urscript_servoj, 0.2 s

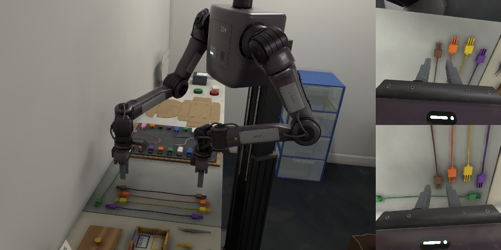R joints 26 -1 -28 57 -50 -76 103, 492 -27 79, -1 0 -100, 47 88 -1, 32. L joints -27 24 -28 114 -29 -77 37, 221 118 80, 0 -1 -100, 46 89 -1, 32. Torso joints 934. Base. Camera 747 1153 852, -37 -83 -42, -92 38 6
servoj([0.4460, -0.0230, -0.4862, 0.9995, -0.8647, -1.3283, 1.7913]) # right
rq_move(182) # right
servoj([-0.4741, 0.4275, -0.4939, 1.9954, -0.5076, -1.3423, 0.6476]) # left
rq_move(182) # left
set_torso([0.934])
set_base([0.000, 0.000, 0.0000])

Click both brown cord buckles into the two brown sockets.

servoj([0.4538, -0.0186, -0.5039, 0.9768, -0.8447, -1.3047, 1.7818]) # right
servoj([-0.4573, 0.4370, -0.5143, 1.9722, -0.4938, -1.3253, 0.6521]) # left
set_base([0.000, 0.000, -0.0005])
